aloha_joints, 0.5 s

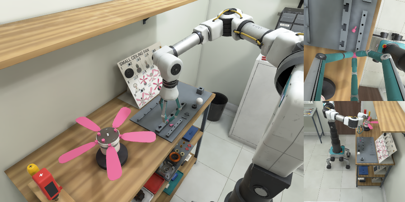R joints 95 41 -110 109 -92 73 88, 432 -106 910, -1 0 -100, -94 34 1, 8, tips 0 -10 198, 9 6 199, -9 5 199. Torso joints 406. Base. Camera 95 470 1544, 47 -63 -61, -80 -60 0
[1.659, 0.708, -1.914, 1.900, -1.613, 1.281, 1.537, 0.04, 0.000, -0.010, 0.198, 0.009, 0.006, 0.199, -0.009, 0.005, 0.199, 0.406, 0.000, 0.000, 0.000]

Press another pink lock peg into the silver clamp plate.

[1.742, 0.448, -1.809, 1.635, -1.436, 1.400, 1.618, 0.00, 0.000, -0.001, 0.195, -0.003, -0.001, 0.193, 0.005, -0.002, 0.194, 0.407, 0.000, 0.000, 0.000]
